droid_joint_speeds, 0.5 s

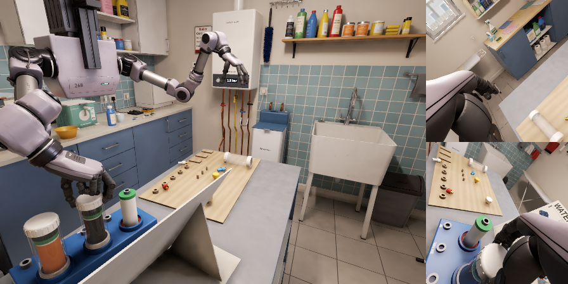R joints 49 18 65 47 -99 -59, 639 -334 183, -1 -1 -100, 48 88 -1, 50, tips 15 12 124, 23 76 125, 5 77 126, -11 40 59, -27 38 54. L joints 57 26 95 27 -115 2, 592 425 424, 0 0 -100, -100 0 0, 96, tips 15 12 123, 26 -105 124, 5 -106 125, -16 -106 122, -40 -102 103. Torso joints 795. Base. Camera 1149 -540 496, -54 78 -33, 82 57 1

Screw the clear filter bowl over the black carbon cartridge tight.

[-0.41, -0.27, 0.65, -1.18, 0.40, 1.78, 0.64, 0.000, 0.000, 0.000, 0.000, 0.000, 0.000, 0.000, 0.000, 0.000, 0.000, 0.002, -0.003, 0.000, 0.004, -0.007, 0.00, 0.00, 0.00, 0.00, 0.00, 0.00, 0.00, 0.000, 0.000, 0.000, 0.000, 0.000, 0.000, 0.000, 0.000, 0.000, 0.000, 0.000, 0.000, 0.000, 0.000, 0.000, 0.000, 0.000, 0.000, 0.000]
